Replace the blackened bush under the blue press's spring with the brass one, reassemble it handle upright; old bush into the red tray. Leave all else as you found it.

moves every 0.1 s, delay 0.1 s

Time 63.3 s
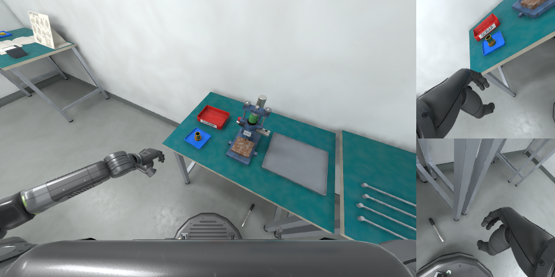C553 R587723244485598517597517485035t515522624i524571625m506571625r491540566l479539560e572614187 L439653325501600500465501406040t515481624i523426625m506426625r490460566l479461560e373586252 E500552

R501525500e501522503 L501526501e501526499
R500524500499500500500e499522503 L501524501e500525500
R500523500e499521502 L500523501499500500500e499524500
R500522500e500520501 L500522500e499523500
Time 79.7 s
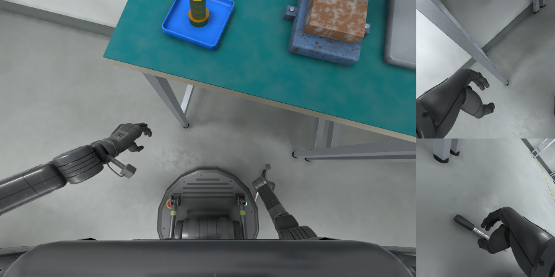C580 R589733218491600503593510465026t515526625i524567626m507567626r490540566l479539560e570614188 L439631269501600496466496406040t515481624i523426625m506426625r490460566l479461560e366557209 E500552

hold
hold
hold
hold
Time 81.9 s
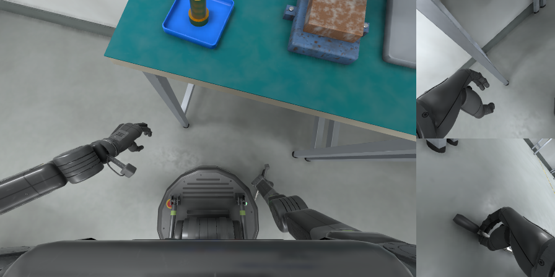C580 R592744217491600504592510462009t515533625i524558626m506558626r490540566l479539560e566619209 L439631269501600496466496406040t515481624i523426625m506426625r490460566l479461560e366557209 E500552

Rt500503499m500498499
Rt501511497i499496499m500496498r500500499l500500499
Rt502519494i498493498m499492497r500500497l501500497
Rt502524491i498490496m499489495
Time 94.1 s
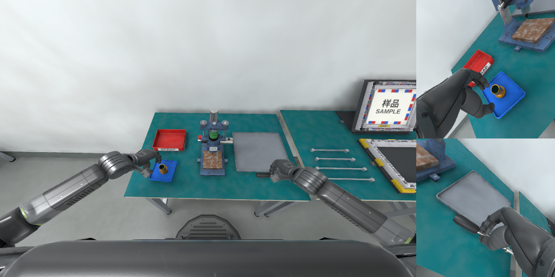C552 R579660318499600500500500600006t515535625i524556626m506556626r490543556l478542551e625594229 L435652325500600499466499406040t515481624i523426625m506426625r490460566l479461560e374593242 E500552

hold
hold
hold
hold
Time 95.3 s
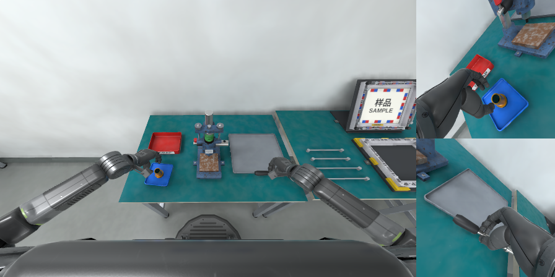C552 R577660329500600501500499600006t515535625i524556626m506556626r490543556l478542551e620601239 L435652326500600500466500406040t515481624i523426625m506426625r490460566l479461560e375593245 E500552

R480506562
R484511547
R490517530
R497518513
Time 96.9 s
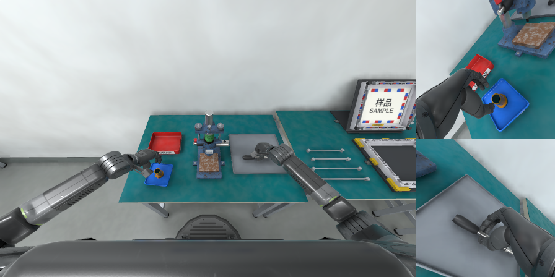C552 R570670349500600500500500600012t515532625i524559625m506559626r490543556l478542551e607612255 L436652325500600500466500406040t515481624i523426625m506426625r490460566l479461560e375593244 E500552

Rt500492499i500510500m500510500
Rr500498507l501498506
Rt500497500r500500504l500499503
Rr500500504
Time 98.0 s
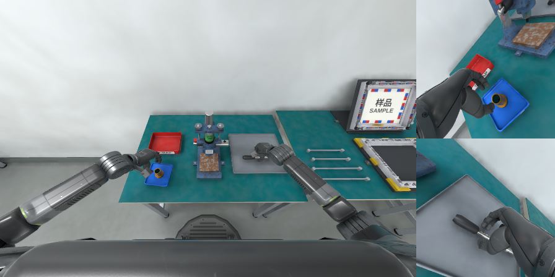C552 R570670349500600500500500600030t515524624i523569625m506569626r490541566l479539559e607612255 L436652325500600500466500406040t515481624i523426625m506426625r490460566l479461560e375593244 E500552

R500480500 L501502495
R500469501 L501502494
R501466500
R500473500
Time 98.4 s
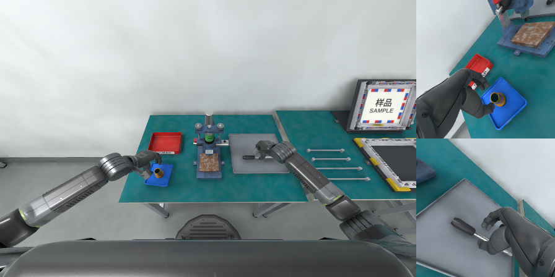C552 R570661349500600501500499600030t515524624i523569625m506569626r490540566l479539559e609609256 L436653324500600500466500406040t515481624i523426625m506426625r490460566l479461560e375593243 E500552

hold
R500497500
hold
hold
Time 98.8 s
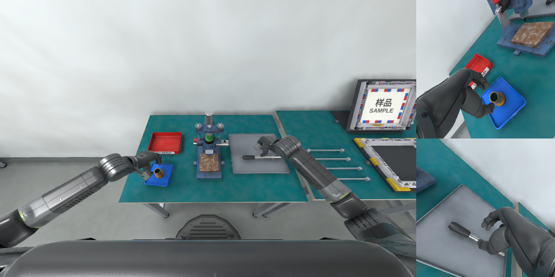C552 R570656349500600500500500600030t515524624i523569625m506569626r490540566l479539559e610608256 L436653324500600500466500406040t515481624i523426625m506426625r490460566l479461560e375593243 E500552

L500507500
L500514500
L500518499
L500517500
L500518500
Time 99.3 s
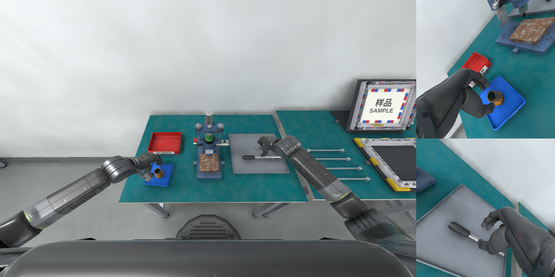C552 R570656349500600500500500600030t515524624i523569625m506569626r490540566l479539559e610608256 L436658324500600500466500406040t515481624i523426625m506426625r490460566l479461560e377596242 E500552

L500517500
L500510500
L500503500
hold
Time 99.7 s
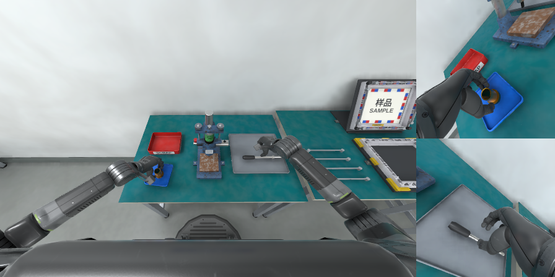C552 R570656349500600500500500600030t515524624i523569625m506569626r490540566l479539559e610608256 L436664324500600500466500406040t515481624i523426625m506426625r490460566l479461560e378598242 E500552

hold
Lt500495500i500504500m500504500
hold
Li500504500m500504500
Lt500497500i500504500m500504500
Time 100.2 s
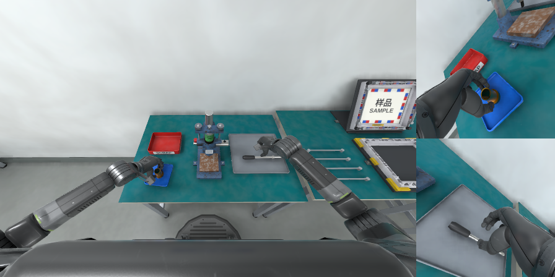C552 R570656349500600500500500600030t515524624i523569625m506569626r490540566l479539559e610608256 L436664324500600500466500406034t515477624i523429625m506428625r490460566l479461560e378598242 E500552

Lt500497500i500504500m500504500
Li500499500m500504500
Lt500501500m500504500
Lt499500500i500501500m500499500
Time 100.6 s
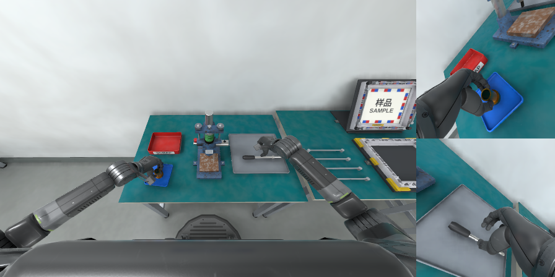C552 R570656349500600500500500600030t515524624i523569625m506569626r490540566l479539559e610608256 L436664324500600500466500406028t515475624i523431625m506433625r490460566l479461560e378598242 E500552

Lt500490498i500507499m500503499r500499499l500500498
Lt501483496i499509498m500506498r500500497l501500497
L500493500t501488497i499506499m500506498
L500481500t501487496i499507498m500507497r500500497l501499497
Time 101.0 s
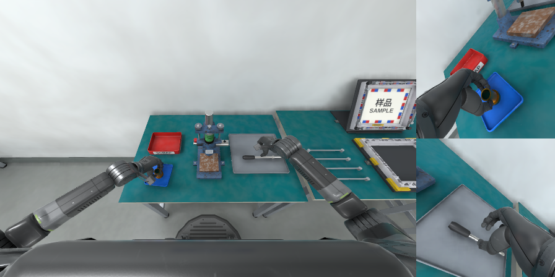C552 R570656349500600500500500600030t515524624i523569625m506569626r490540566l479539559e610608256 L436664324500600500466500406025t515473624i524433625m506433625r490460564l479461558e378598242 E500552

L500471501t501484496i499508498m500508497r500500497
R500499500 L500468501t502483495i499509497m500509496r500500497l500500498
L501475500t502480494i499510497m500510496r500500497l500500498
L501487499t502477493i498512497m499511496l500500498
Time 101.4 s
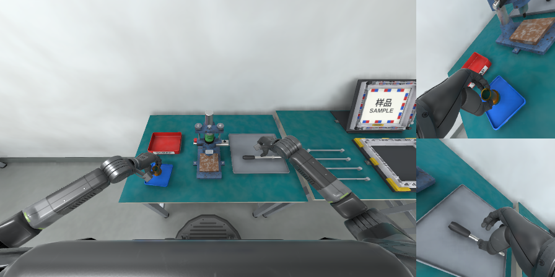C552 R570656349500600500500500600030t515524624i523569625m506569626r490540566l479539559e610608256 L436653324500600500466500406024t515473624i524434625m506434624r490460561l479460555e375593243 E500552

Lt502475491i498512496m499512495r500499497l500499498
Ll500499498
Lt503474491i498514496m500513495
Lr500499499l500499499
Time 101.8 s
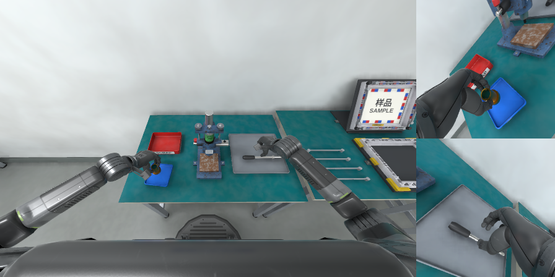C552 R570656349500600500500500600030t515524624i523569625m506569626r490540566l479539559e610608256 L436651323500600500466500406023t515472624i523434625m505434624r490459557l478459552e375593243 E500552

L500499501
hold
Lt502474491r499499499l500499499
hold
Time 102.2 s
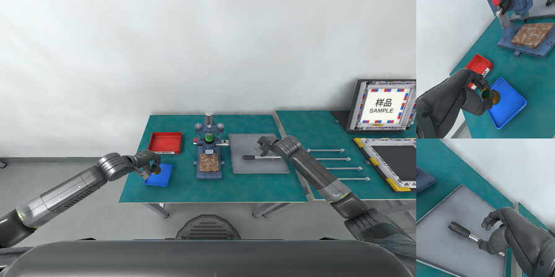C552 R570656349500600500500500600030t515524624i523569625m506569626r490540566l479539559e610608256 L436652324500600500466500406023t516472624i523434625m505434625r490458556l478458551e375593243 E500552

hold
R482495489489510511500t500494500i500505500m500506500 L515495498487487490500
R463490478478521523500t500490500i500510500m500510500 L530492495474474480500
R453487472474526529500e479514510 L538490493468468475500
R453488470473527529500 L538492491467468475500
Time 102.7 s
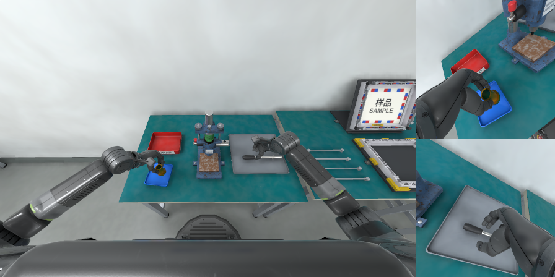C552 R557653341472594481520525595047t515516624i523578625m506578626r490540566l479539559e605612259 L446649321527593475492477403023t515472624i523434625m505434625r490458556l478458551e381600248 E500552

R454489469473526529500 L537492490468468475500
R453490467472526530500 L538493489467467475500
R453490467472527530500 L537494487467467475500
R453491467473526529500 L537494487468468476500
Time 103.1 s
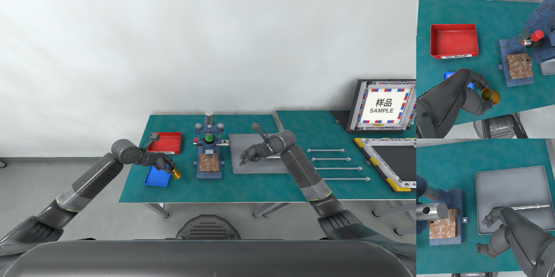C552 R536647328428562469531569565050t515515624i523579625m506579626r490540566l479539559e594620255 L464645316571559462517433427023t515472624i523434625m505434625r490458556l478458551e390610250 E500552

R452491466473526529500 L538494486468468476500
R452491465473526529500 L539494485468468475500
R452491465473526528500 L539494484468468475500
R454492467475525527500e463512451 L538494485469470476500
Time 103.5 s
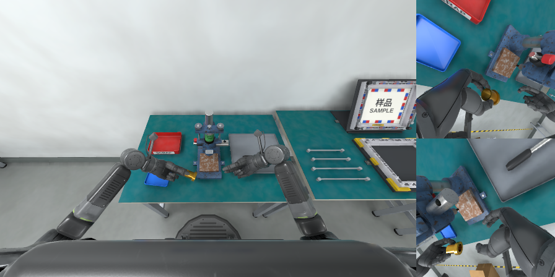C552 R515642314402517486513596524050t515515624i523579625m506579626r490540566l479539559e579629240 L481641311598515484511404473023t515472624i523434625m505434625r490458556l478458551e401619241 E500552

R470495479484516518500e479505466 L525496490480480484500t501474491r500499500
R489498492494506507500 L510498497492492494500
hold
hold
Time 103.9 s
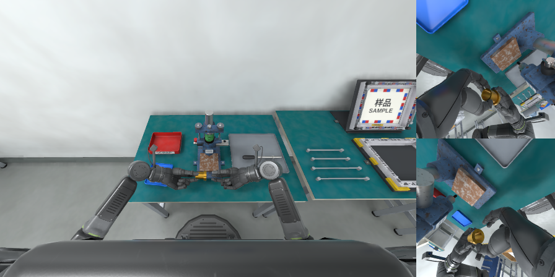C552 R507640309400500500500600509050t515515624i523579625m506579626r490540566l479539559e573630232 L487640309600500501500400491023t514472624i523434625m505434625r490457556l478458551e406623235 E500552

L500500501
R501499500500500500500
hold
hold
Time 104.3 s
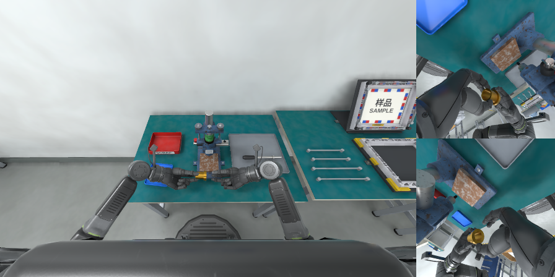C552 R508640309400500499500600509050t515515624i523579625m506579626r490540566l479539559e574630232 L487640309600500501500400491023t514472624i523434625m505434625r490457556l478458551e406623235 E500552

R500500501 L500500500
hold
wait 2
R491500499500501500500e502500499
R482501497500503501500e503499498
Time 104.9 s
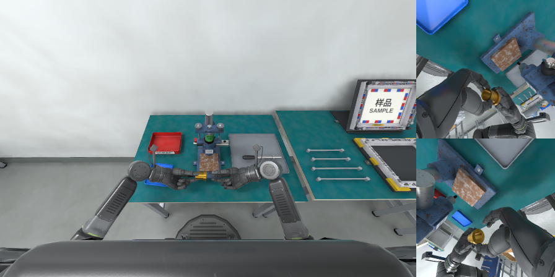C552 R507640309400500500500600509050t515515624i523579625m506579626r490540566l479539559e574630232 L487640309600500501500400491023t514472624i523434625m505434625r490457556l478458551e406623235 E500552

R478501497e498500499
R481501499
R488500501
hold
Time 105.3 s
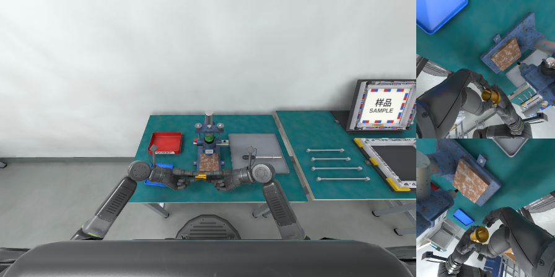C552 R499641308400499502499600509050t515515624i523579625m506579626r490540566l479539559e572631231 L487640309600500500500400491023t514472624i523434625m505434625r490457556l478458551e406623235 E500552

L501499501
hold
hold
hold
Li498515495
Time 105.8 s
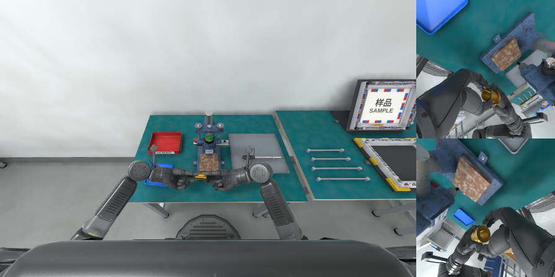C552 R499641308400499502500600509050t515515624i523579625m506579626r490540566l479539559e572631231 L487640309600500500500400491023t514472624i523434625m505434625r490457556l478458551e406623235 E500552

R501500501
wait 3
Rt500507500i500495500m500494500
R500499501
Ri500495500m500494500
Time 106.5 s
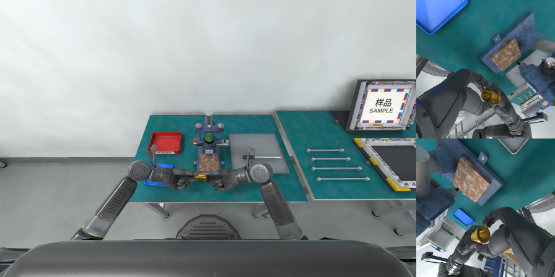C552 R499641308400499502500600509044t515518624i523577625m506576626r490540566l479539559e572631231 L487640309600500500500400491023t514472624i524434625m505434625r490457556l478458551e406623235 E500552

Rt500499500i500495500m500494500
Ri500495500m500494500
Rt500499500i500495500m500500499
Ri500495500m500501499
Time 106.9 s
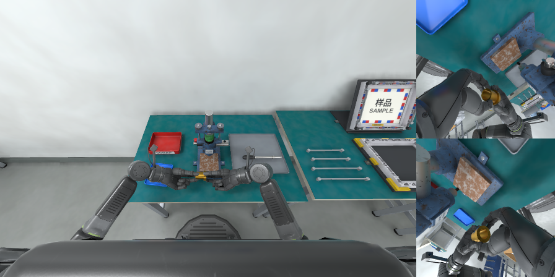C552 R499641309400499502500600509038t515518625i523571625m506571626r490540566l479539559e572631232 L487640309600500501500400491023t514472624i524434625m505434625r490457556l478458551e406623235 E500552

Rt500506499i500498499m500496498 Lt504474491
Rt501516497i499493498m500490498r500500498l500500498
Rt501517497i499492498r500500497
Rt501519496i499491498m500490497r500500497l501500497
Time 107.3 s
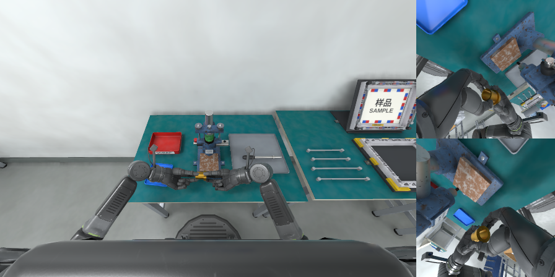C552 R499641308400499502500600509034t515520624i523570625m506569625r490540564l479540558e572631232 L487640309600500501500400491023t515472624i524434625m505434625r490457556l478458551e406623235 E500552

Rt501519496i499490498r500500497
Rm499490497r500500497l501500498
Rr500500497l500500498
Rr500500497l500500498
Lt501487497i499508498m500507498
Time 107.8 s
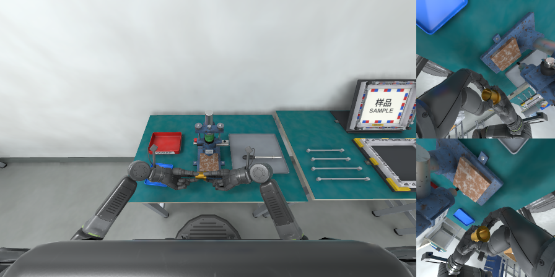C552 R499641308400499502500600509034t515521624i524569625m506569625r490540560l479540555e572631232 L487640309600500501500400491023t515472624i524434625m505434625r490457556l478458551e406623235 E500552

Rr500501497l500501498 Lt499500500i500501500m500501500
Lt500501500i500499500m500499500
Lt500501500i500498500m500498500
Rr499501499l500501498 Lt500501500i500498500m500498500
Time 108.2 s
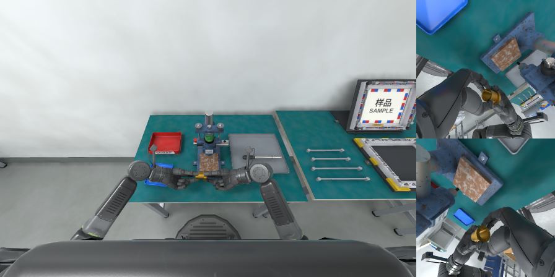C552 R499640309400499502500600509034t515521624i524569625m506569625r490541557l479541552e572631232 L487640309600500501500400491028t514475624i524432625m505432625r490457556l478458551e406623235 E500552

Lt500502500i500497500m500497500
Lt501509500i499491500m500492500r500502503l501502502
Rr500502499 Lt501510500i500490500m501491500r500503504l500501502
Li500494500r500502506l500501504
Li500498500l500501503
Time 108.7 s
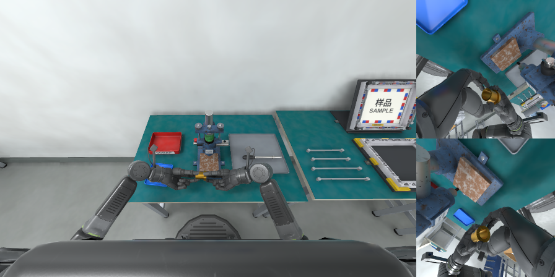C552 R499641309400499502500600509034t515521624i524569625m506569625r490542556l478541551e572631232 L487640309600500500500400491045t515483624i524423625m506424625r490460559l478459553e406623235 E500552

Lt500501500l501502505
Lr500500502l501501504
Lr500500502l501501503
Lr500500502
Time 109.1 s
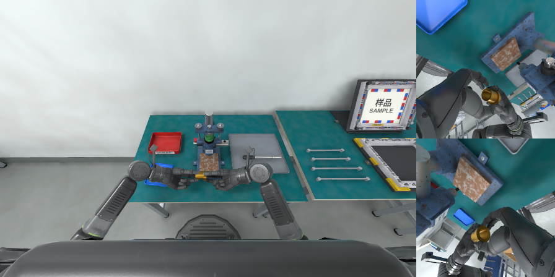C552 R499641309400499502500600509034t515521624i524569625m506569625r490543556l478541551e572631232 L487640309600500500500400491048t515485624i524422625m506422625r490460564l479461558e406623235 E500552

Lr500500502l500500501
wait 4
L501500502
hold
hold
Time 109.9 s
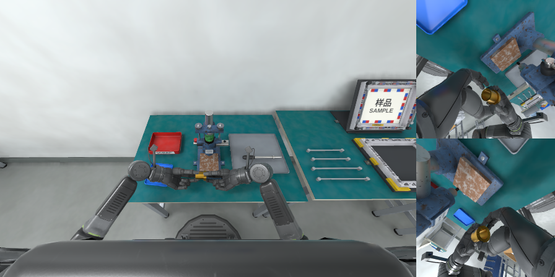C552 R499641309400499502500600509034t515521624i524569625m506569625r490543556l478541551e572631232 L487640309600500500500400491048t515485624i524422625m506422625r490460566l478461559e406623235 E500552

hold
R505500501 L480499500
R508500501501498499500 L462499501500500501500
R503501502506493496500 L455496504504503505500
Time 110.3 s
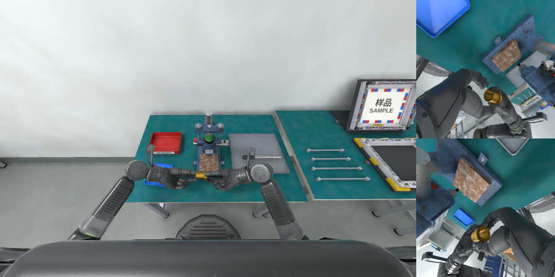C552 R500641309400500501500600509034t515521624i524569625m506569625r490543556l478541551e573630232 L480640309600501501501400491048t515485624i524422625m506422625r490460566l478461559e402620234 E500552

R494501505513487492500 L462491508509509509500
R484502508522478487500 L473482514515516516500
R476503510529471483500 L482476519521521523500
R471503510532468481500t501520495i498489497m501489496 L488473521524524527500
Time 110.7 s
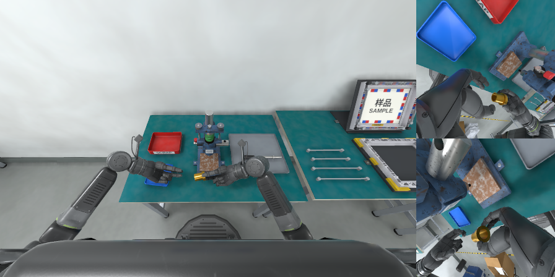C552 R495643310405520476509592539034t515521624i524569625m506569625r490543556l478541551e575630245 L467635313596523483518406470048t515485624i524422625m506422625r490460566l478461559e392613243 E500552

R470502509533467481500t502523494i498487496m500488495 L489472520525525528500
R469502507533466481500t502526493i498486496m500487495 L489472518525525528500
R468502505533467481500t503527492m500486495 L489473517525525527500
R467502504533467481500 L490473516524525527500
